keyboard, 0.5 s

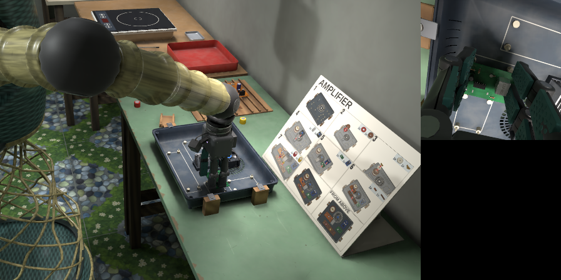R 67 766 979, -1 100 1, -37 -1 93, 47. Base. Camera 822, 4 55 83, 100 -8 0

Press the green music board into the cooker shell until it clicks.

> f7 s1 x6
